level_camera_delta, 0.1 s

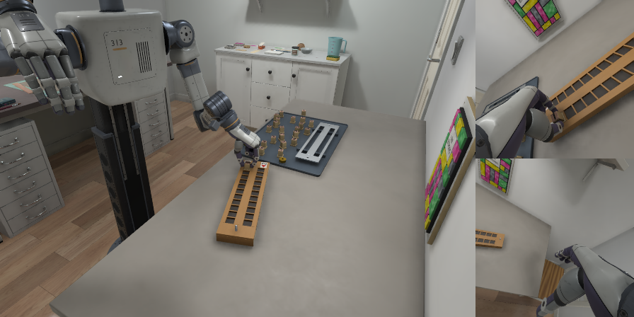R -311 173 511, 0 100 0, 73 0 -69, 96, tips 15 -12 123, 21 106 124, 4 106 125, -13 107 122, -28 104 102. L 36 527 869, 0 100 0, -97 0 23, 7, tips 16 -32 124, 15 -63 125, 7 -45 63, -10 -43 56, -22 -42 51. Base. Camera 1434, 0 50 86, 100 -1 0

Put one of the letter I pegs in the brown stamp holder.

R500500500 L500500500500500500508t500506500i500494500m500501503r500500501l501501503 B500500500
